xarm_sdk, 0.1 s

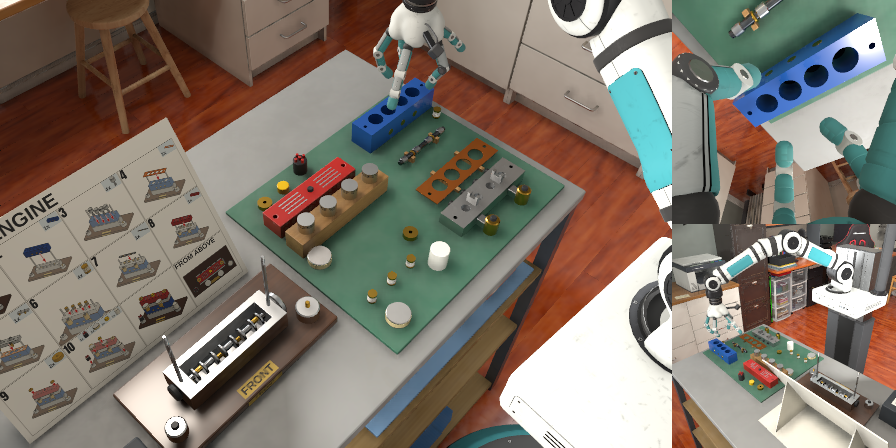R 720 -194 143, -1 0 -100, 99 16 -1, 69, tips 0 -43 147, 112 -37 129, 25 34 146, -25 34 146, -112 -37 129. Base. Camera 43 588 951, 47 -41 -78, -65 -76 1
arm.set_servo_cartesian([720.5, -194.1, 143.2, -179.7, -0.3, 99.4])
arm.set_gripper_position(371)
arm.move_thumb(0.0, -42.9, 146.6)
arm.move_index(112.4, -36.6, 129.1)
arm.move_middle(24.7, 34.4, 146.1)
arm.move_ring(-24.7, 34.3, 146.1)
arm.move_little(-112.4, -36.6, 129.1)
base.move(0.0, 0.0, 0.0)

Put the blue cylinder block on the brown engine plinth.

arm.set_servo_cartesian([736.4, -189.4, 129.1, -179.9, 0.1, 96.9])
arm.set_gripper_position(374)
arm.move_thumb(0.0, -42.6, 147.1)
arm.move_index(111.9, -36.2, 129.6)
arm.move_middle(24.7, 34.5, 146.1)
arm.move_ring(-24.7, 34.5, 146.1)
arm.move_little(-111.9, -36.2, 129.6)
